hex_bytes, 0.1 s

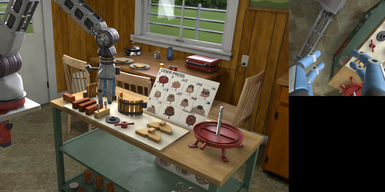R -139 456 1159, 0 100 0, 6 0 100, 77, tips 18 -50 147, 18 43 147, -18 43 147, -18 -43 147. Base. Camera 759, 2 36 93, 100 -4 0

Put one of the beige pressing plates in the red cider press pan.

78A8B78A67FD8019EB8678008228008007D58008007D580080082B800800800800
